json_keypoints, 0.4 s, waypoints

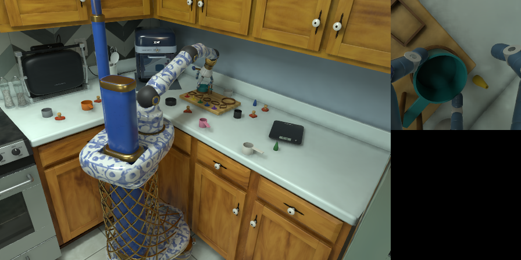R 726 -14 82, 22 36 -90, 97 -8 21, 90, tips 0 -48 147, 51 29 147, -44 28 147. Base. Camera -1049 -700 795, 81 32 -50, 40 -92 4
{"arm": {"points": [698.6, -57.6, 190.2, 672.1, -9.5, 70.3, 779.0, -18.5, 93.2], "thumb": [0.0, -48.4, 146.9], "index": [50.6, 28.9, 146.9], "middle": [-43.6, 28.0, 147.2]}, "base": [0.0, 0.0, 0.000]}

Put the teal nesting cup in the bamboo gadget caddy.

{"arm": {"points": [698.4, -57.7, 190.4, 666.8, -9.2, 69.3, 784.0, -19.1, 94.6], "thumb": [0.0, -57.5, 146.9], "index": [50.9, 29.1, 146.9], "middle": [-49.6, 32.0, 147.1]}, "base": [0.0, 0.0, 0.001]}
